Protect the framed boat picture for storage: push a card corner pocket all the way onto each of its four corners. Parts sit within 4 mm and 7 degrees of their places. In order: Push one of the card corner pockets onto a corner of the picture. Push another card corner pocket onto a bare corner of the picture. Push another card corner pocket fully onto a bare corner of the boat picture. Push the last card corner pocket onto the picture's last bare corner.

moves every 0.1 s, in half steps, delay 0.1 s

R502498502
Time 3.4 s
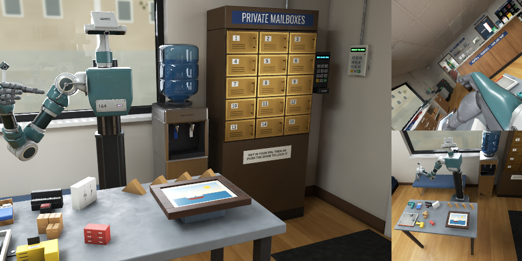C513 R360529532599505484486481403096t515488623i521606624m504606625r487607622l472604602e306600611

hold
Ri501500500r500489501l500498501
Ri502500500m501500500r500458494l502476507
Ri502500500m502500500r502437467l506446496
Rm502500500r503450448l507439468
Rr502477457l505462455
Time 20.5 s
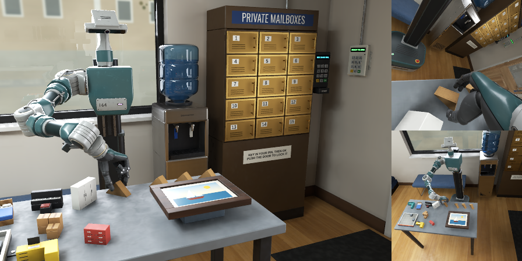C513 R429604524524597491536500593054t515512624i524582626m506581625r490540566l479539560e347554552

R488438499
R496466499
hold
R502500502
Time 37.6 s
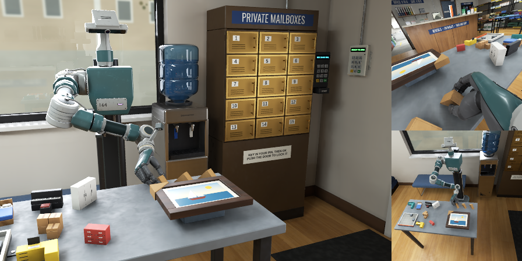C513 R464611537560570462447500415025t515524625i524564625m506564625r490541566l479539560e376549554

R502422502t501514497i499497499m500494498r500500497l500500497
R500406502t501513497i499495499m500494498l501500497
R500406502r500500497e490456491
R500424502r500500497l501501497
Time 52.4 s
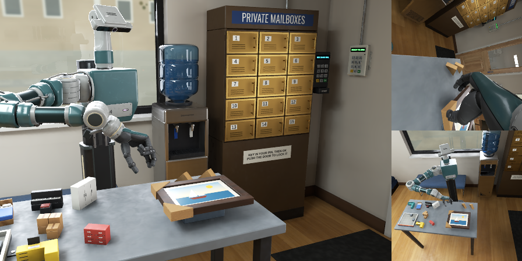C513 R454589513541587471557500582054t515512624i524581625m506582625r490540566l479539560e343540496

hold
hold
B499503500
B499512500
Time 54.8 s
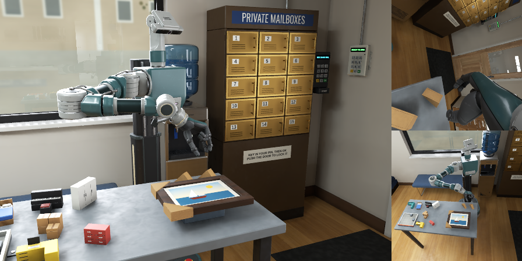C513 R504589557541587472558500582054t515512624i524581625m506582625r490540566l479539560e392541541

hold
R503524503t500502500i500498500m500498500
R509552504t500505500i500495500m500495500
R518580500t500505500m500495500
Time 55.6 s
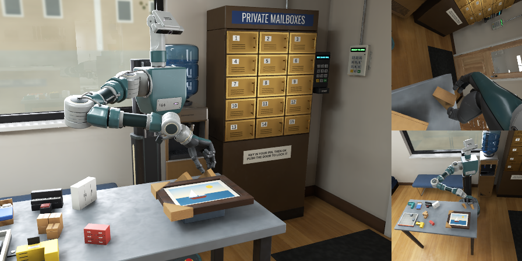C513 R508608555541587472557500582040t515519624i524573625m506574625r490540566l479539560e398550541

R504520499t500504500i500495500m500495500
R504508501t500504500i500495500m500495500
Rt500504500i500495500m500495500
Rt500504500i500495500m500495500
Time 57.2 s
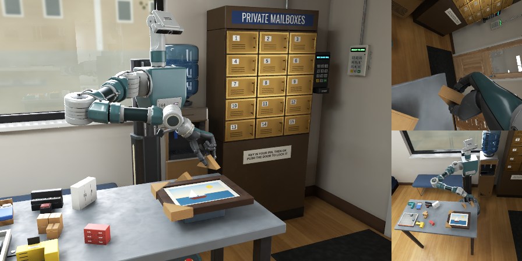C513 R509598555541587471558500582023t515526624i524563625m507564625r491540559l479540554e397545540

R502498502495500503500m499494498r499501498l500501498
R503496503488498508500
R507494504479498512500
R510492502470496516500r500501499l500501499
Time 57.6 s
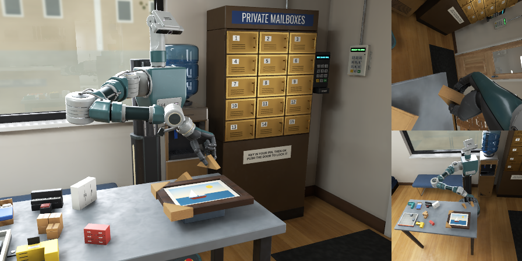C513 R509598554537586465557509582023t515526624i524563626m506564625r490541557l478541552e400543539

R515492499465496519500
R519494496465496519500
R522498493465496519500r500502499
R523500491465496521500e568476489
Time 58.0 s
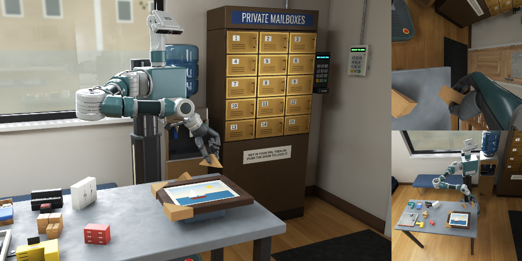C513 R513597552528579446551535578023t515526624i524563626m506564625r490542556l478542551e412540536

R525502487465496521500
R528502486465496521500
R528504484465496519500
R527506481465496519500
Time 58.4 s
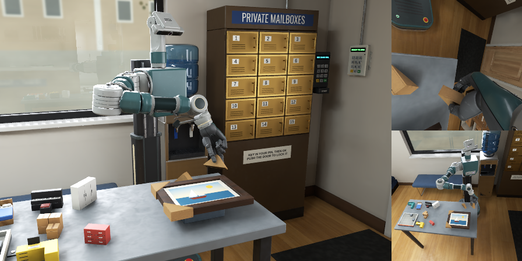C513 R518597548520567429542560568023t515526624i524563626m506564625r490543556l478542551e427536535

R525508481465496519500
R525508481463496520500
R523510481463496520500
R521512480465494519500
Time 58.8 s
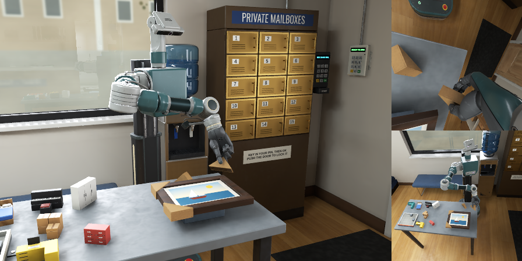C513 R522598543514549414531580551023t515526624i524563626m506564625r490543556l478542551e441534537

R517512479465494519500
R511514478465496519500e556492515
R508514481467496519500
R504512484472496516500
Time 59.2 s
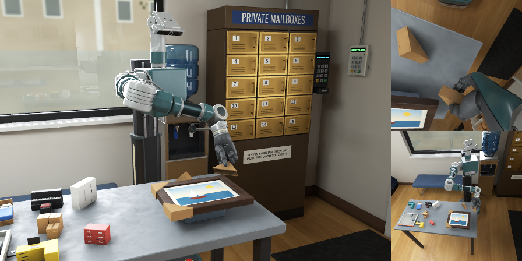C513 R525600537512529405517593531023t515526624i524563626m506564625r490543556l478542551e452533540

R500508490476498513500
R497506493484498509500
R498504498490498506500
hold
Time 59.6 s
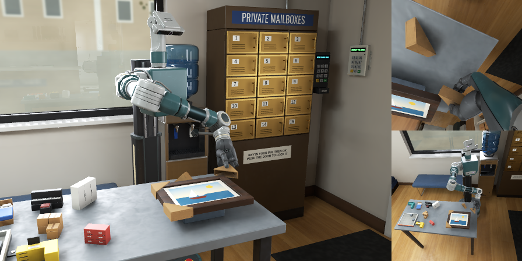C513 R525601535512518402510598520023t515526624i524563626m506564625r490543556l478542551e456534542

R500500502498500500500
hold
hold
R497498495502502502500
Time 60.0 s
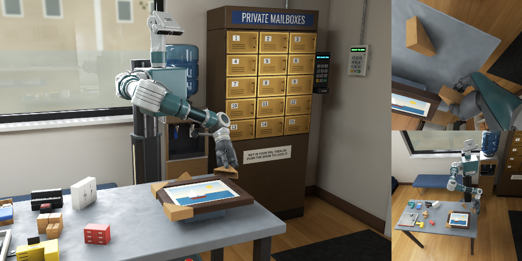C513 R525602535512517402510598519023t515526624i524563626m506564625r490543556l478542551e456534542

R493498486501502504500
R492498482
R491500484500500502500
R493500486
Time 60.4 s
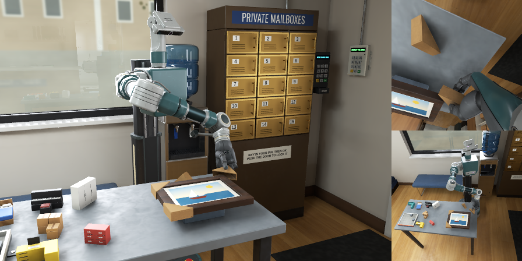C513 R523602532511518402508598519023t515526624i524563626m506564625r490543556l478542551e454534541

R496502489
R497504493498500502500
R498506498493500503500
R498508500487500505500
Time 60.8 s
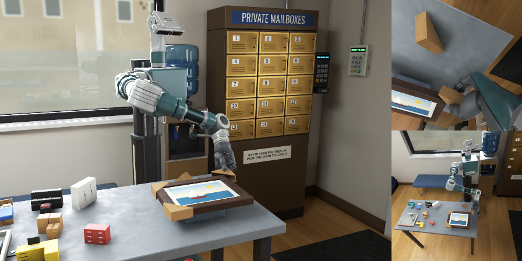C513 R522602529511517402507598517023t515526624i524563626m506564625r490543556l478542551e454534541

R497508497480502508500
R495506493479502510500
R496504491484502509500
R496504491488502506500
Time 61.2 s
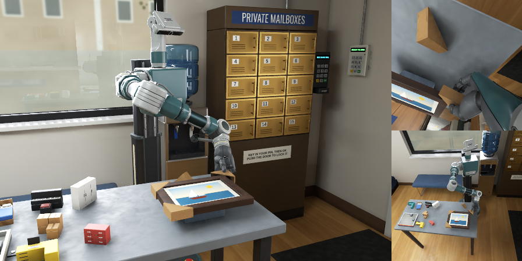C513 R522603528509505401502600505022t515526624i524563625m506564625r490543556l478542551e458536543

R494502490491502502500
R496500491493500503500
R496500491
R496500491
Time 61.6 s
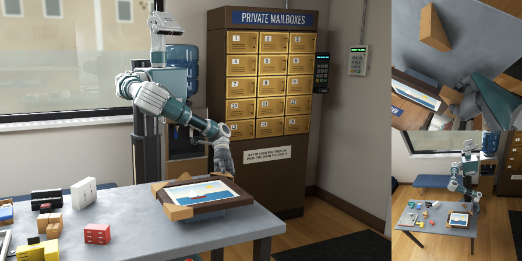C513 R521604526508500400500600500023t515526624i524563625m506564625r490543556l478542551e459536543

R496500491
R496500491
R496500491
R494500490
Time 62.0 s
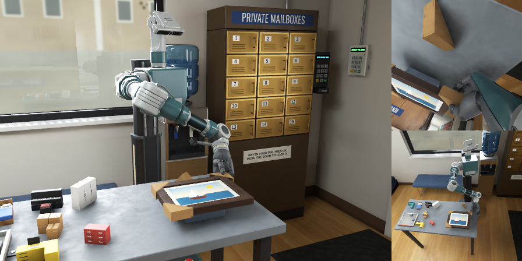C513 R520604524509500400500600500022t515526624i524563625m506563625r490543556l478542551e458536542

R494500490
R494500490
R496500489
R494500488e500492500
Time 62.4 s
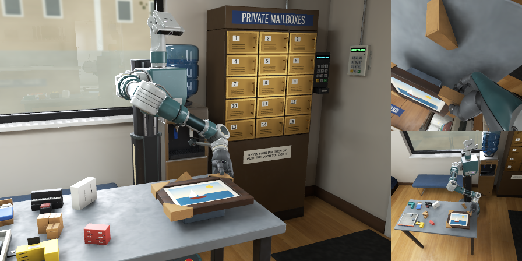C513 R519604522509500400500600500022t515526624i524563625m506563625r490543556l478542551e456536542

R494500490e500492500
R494500490e498500500
R496500491500502500500
hold
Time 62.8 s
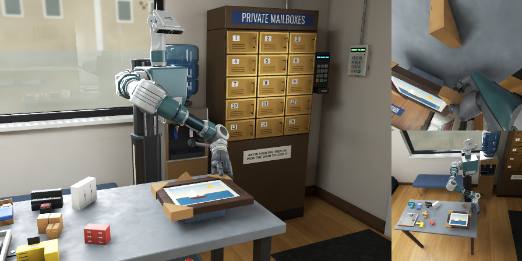C513 R518604520508500400500600500022t515526624i524563625m506563625r490543556l478542551e455535541

R497500497
hold
hold
R500500502
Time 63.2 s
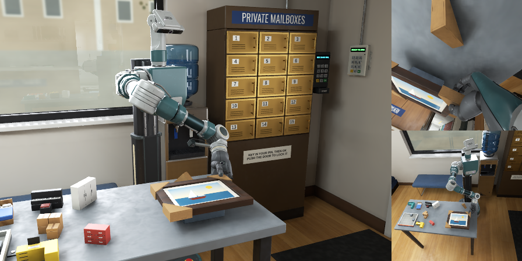C513 R518604519508500400500600500023t515526624i524563625m506563625r490543556l478542551e455535541

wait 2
Rt502511498i500495499m500496499
R501498504t501505499i500498499m500498499
Rt500499500i500501500m500501500
hold
Rt500498500i500502500m500502500
R501496506t500498500i500502500m500502500
R498494516504500501500t500496500i500505500m500505500
